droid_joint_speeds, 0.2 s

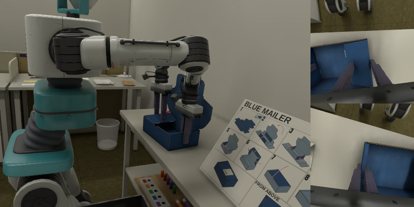R joints 95 16 -116 78 -80 67 -126, 508 -77 39, 0 0 -100, -10 99 0, 9. L joints 88 34 -98 94 90 -77 65, 484 134 79, 1 -8 -100, -10 99 -8, 52. Torso joints 352. Base. Camera -11 -870 447, 41 87 -27, 91 -40 8

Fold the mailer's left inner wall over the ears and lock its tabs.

[0.00, 0.00, 0.00, 0.00, 0.00, 0.00, 0.00, 1.00, 0.02, -0.14, -0.05, -0.08, -0.05, -0.15, 0.07, 0.59, 0.000, 0.000, 0.000, 0.00]
